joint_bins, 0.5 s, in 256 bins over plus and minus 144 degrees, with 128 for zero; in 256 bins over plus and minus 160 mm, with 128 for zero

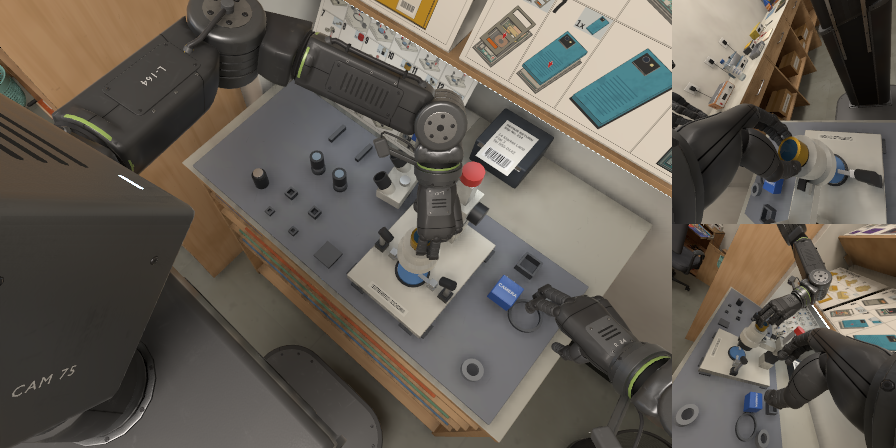R joints 111 84 -131 121 128 -33 -61, 407 -233 269, 9 24 -97, 36 90 26, 45, tips 12 11 104, 20 68 105, 5 68 105, -8 34 55, -18 33 50. L joints 82 20 -102 86 119 -64 -80, 426 -23 204, 3 1 -100, 71 71 3, 29, tips 12 -17 104, 20 -59 105, 5 -58 105, -9 -36 47, -18 -35 43. Torso joints 847. Base. Camera 144 -141 883, 28 32 -91, 68 -73 -5

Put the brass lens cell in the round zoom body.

128 128 128 128 128 128 128 141 128 128 128 128 128 128 128 128 128 128 128 128 128 128 128 127 128 128 127 127 128 127 44 128 128 128 128 128 128 128 128 128 128 128 128 128 128 128 128 128 128 128
